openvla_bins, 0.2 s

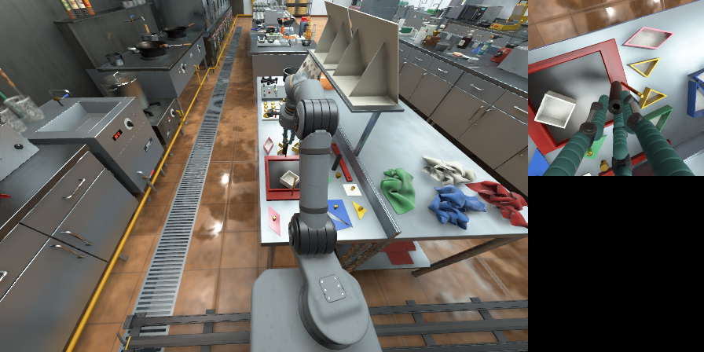R 109 -165 848, -1 44 90, -45 -80 39, 22. Base. Camera 1511, 0 -66 -75

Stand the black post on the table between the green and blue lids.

160 154 109 117 128 128 24 128 128 128
